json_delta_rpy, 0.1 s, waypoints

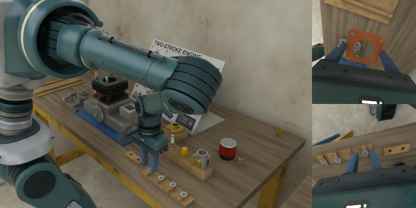R 225 -298 42, 0 0 -100, -2 100 0, 31. L 374 409 153, 0 0 -100, 100 6 0, 94. Base. Camera -236 -821 619, 61 65 -46, 73 -68 0

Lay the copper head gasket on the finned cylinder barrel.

{"right": {"position": {"x": -0.4, "y": 0.4, "z": 0.0}, "rotation": {"roll": -0.3, "pitch": -0.4, "yaw": 0.0}}, "left": {"position": {"x": -3.9, "y": -53.9, "z": 24.1}, "rotation": {"roll": -0.6, "pitch": -0.2, "yaw": 0.8}, "grip": 0.76}, "base": {"forward": -0.6, "left": 0.1, "turn_left": 0.0}}
